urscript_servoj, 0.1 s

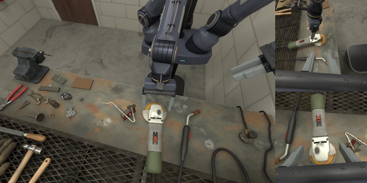R joints -53 56 -59 77 33 46 166, 623 -43 1041, 43 7 -90, 16 -99 0, 92. L joints 4 22 2 68 22 83 74, 530 177 1209, 12 -67 -73, -96 10 -25, 30. Torso joints 538. Camera 866 -49 1549, -49 -15 -86, -26 97 -2
servoj([-0.9296, 0.9807, -1.0261, 1.3488, 0.5818, 0.7943, 2.8979]) # right
rq_move(43) # right
servoj([0.0662, 0.3875, 0.0342, 1.1949, 0.3846, 1.4490, 1.2873]) # left
rq_move(186) # left
set_torso([0.538])

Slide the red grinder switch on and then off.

halt
